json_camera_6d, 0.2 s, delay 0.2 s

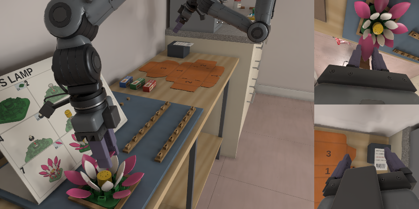R 113 -450 1532, -47 52 71, 19 -72 67, 94. L -105 111 579, 18 88 45, 20 -48 85, 31. Base. Camera 512, 0 -89 -46
{"right": {"position": [0.113, -0.450, 1.532], "rotation": [-0.858, -0.454, -0.240, 0.195, -0.721, 0.665], "gripper": 0.094}, "left": {"position": [-0.105, 0.111, 0.579], "rotation": [-0.962, 0.066, 0.265, 0.202, -0.479, 0.854], "gripper": 0.031}, "base": [0.000, 0.000, 0.000]}

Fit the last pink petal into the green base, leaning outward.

{"right": {"position": [0.113, -0.450, 1.532], "rotation": [-0.858, -0.453, -0.240, 0.195, -0.721, 0.665], "gripper": 0.094}, "left": {"position": [-0.118, 0.150, 0.543], "rotation": [-0.593, -0.179, 0.785, 0.794, -0.291, 0.533], "gripper": 0.029}, "base": [0.000, 0.000, 0.000]}
